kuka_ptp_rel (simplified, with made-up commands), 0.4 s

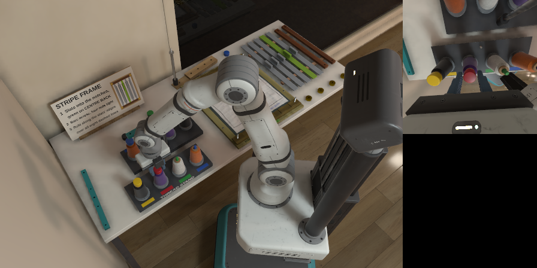R joints 2 16 125 0 40 47, 470 -13 929, 0 0 -100, -75 -66 0, 35. Torso joints 468. Base. Camera 213 562 1998, 9 -57 -82, -99 -10 -4

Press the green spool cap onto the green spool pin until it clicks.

PTP_REL {A1 0.51, A2 -4.10, A3 -3.29, A4 0.01, A5 7.39, A6 -0.49}
GRIP(50.0)
